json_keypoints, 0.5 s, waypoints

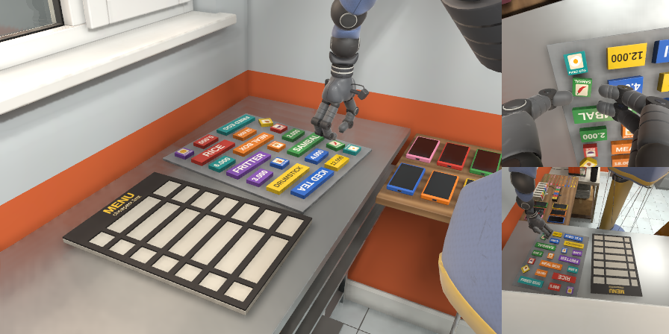R -119 -968 55, 1 0 -100, 90 44 1, 39, tips 0 -31 159, 15 30 160, -15 30 160. Base. Camera 494 177 661, -26 -83 -49, -95 30 0
{"arm": {"points": [-120.4, -967.6, 174.8, -145.5, -980.5, 54.5, -92.8, -955.1, 55.0], "thumb": [0.0, -31.3, 158.8], "index": [15.2, 29.7, 160.1], "middle": [-15.2, 29.7, 160.1]}, "base": [0.0, 0.0, 0.000]}

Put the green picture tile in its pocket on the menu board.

{"arm": {"points": [-129.3, -972.0, 170.6, -154.5, -984.4, 50.3, -101.5, -959.7, 50.8], "thumb": [0.0, -31.2, 158.8], "index": [15.2, 29.5, 160.2], "middle": [-15.2, 29.5, 160.2]}, "base": [0.1, 0.1, 0.000]}
